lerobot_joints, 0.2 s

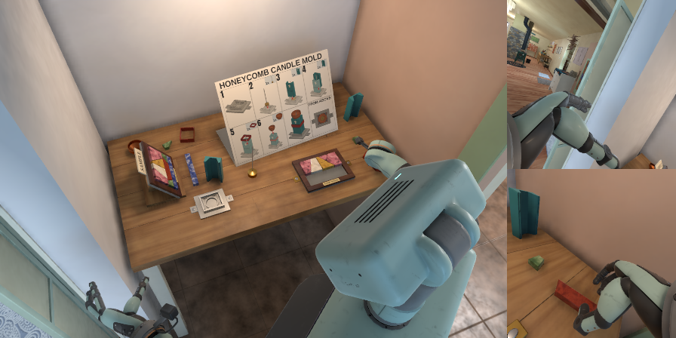R joints -26 36 26 97 27 -87 131, 177 -680 38, 29 -17 -94, -43 -90 3, 25, tips 13 14 90, 13 65 91, 5 37 62. L joints 3 22 -14 143 14 -72 121, 431 171 329, 71 -65 -28, -70 -71 -12, 81, tips 13 10 103, 18 -89 104, 3 -89 105. Torso joints 388. Base. Camera 47 262 1077, 35 -51 -79, -82 -57 0
{"right_j1.pos": -25.6, "right_j2.pos": 36.3, "right_j3.pos": 26.0, "right_j4.pos": 96.7, "right_j5.pos": 27.4, "right_j6.pos": -86.7, "right_j7.pos": 130.9, "right_grip.pos": 30, "right_thumb_x.pos": 13.3, "right_thumb_y.pos": 13.6, "right_thumb_z.pos": 90.3, "right_index_x.pos": 13.4, "right_index_y.pos": 64.9, "right_index_z.pos": 90.9, "right_middle_x.pos": 5.3, "right_middle_y.pos": 36.6, "right_middle_z.pos": 62.4, "left_j1.pos": 3.4, "left_j2.pos": 21.7, "left_j3.pos": -13.5, "left_j4.pos": 142.9, "left_j5.pos": 14.3, "left_j6.pos": -72.5, "left_j7.pos": 120.6, "left_grip.pos": 100, "left_thumb_x.pos": 12.7, "left_thumb_y.pos": 10.3, "left_thumb_z.pos": 103.3, "left_index_x.pos": 17.8, "left_index_y.pos": -89.0, "left_index_z.pos": 104.3, "left_middle_x.pos": 3.4, "left_middle_y.pos": -89.5, "left_middle_z.pos": 105.3, "t1.pos": 387.9, "forward.pos": 0.0, "left.pos": 0.0, "turn_left.pos": 0.0}

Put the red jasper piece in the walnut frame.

{"right_j1.pos": -23.4, "right_j2.pos": 37.1, "right_j3.pos": 23.3, "right_j4.pos": 91.8, "right_j5.pos": 25.1, "right_j6.pos": -83.1, "right_j7.pos": 131.6, "right_grip.pos": 31, "right_thumb_x.pos": 13.4, "right_thumb_y.pos": 13.4, "right_thumb_z.pos": 90.2, "right_index_x.pos": 13.3, "right_index_y.pos": 64.8, "right_index_z.pos": 91.1, "right_middle_x.pos": 5.3, "right_middle_y.pos": 36.7, "right_middle_z.pos": 62.8, "left_j1.pos": 3.6, "left_j2.pos": 21.7, "left_j3.pos": -13.5, "left_j4.pos": 143.0, "left_j5.pos": 14.5, "left_j6.pos": -72.8, "left_j7.pos": 120.6, "left_grip.pos": 100, "left_thumb_x.pos": 12.7, "left_thumb_y.pos": 10.3, "left_thumb_z.pos": 103.3, "left_index_x.pos": 17.8, "left_index_y.pos": -89.0, "left_index_z.pos": 104.3, "left_middle_x.pos": 3.4, "left_middle_y.pos": -89.4, "left_middle_z.pos": 105.3, "t1.pos": 386.9, "forward.pos": 0.0, "left.pos": 0.1, "turn_left.pos": 0.0}
